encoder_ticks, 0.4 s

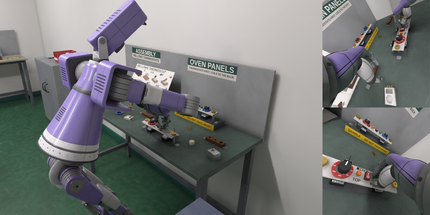R joints 93 26 -103 127 25 -104 116, 402 -39 870, 6 -3 -100, 96 -25 7, 8, tips 15 36 124, 24 58 126, 6 60 124, -10 43 56. L joints 116 82 -111 122 83 -37 -6, 421 254 922, 0 0 -100, -71 70 0, 35, tips 15 -22 124, 24 -72 125, 6 -72 125, -10 -40 66. Torso joints 446. Base. Camera -408 -996 1493, 60 71 -37, 77 -64 0
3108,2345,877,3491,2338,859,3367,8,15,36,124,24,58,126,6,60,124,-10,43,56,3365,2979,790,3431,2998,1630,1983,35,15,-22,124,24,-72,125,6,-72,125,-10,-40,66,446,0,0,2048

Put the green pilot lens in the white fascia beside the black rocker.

3107,2344,876,3488,2337,861,3367,15,15,32,124,24,62,126,7,63,124,-10,43,56,3365,2978,790,3430,2999,1630,1983,35,15,-21,124,24,-71,125,6,-71,125,-10,-40,66,446,0,0,2048
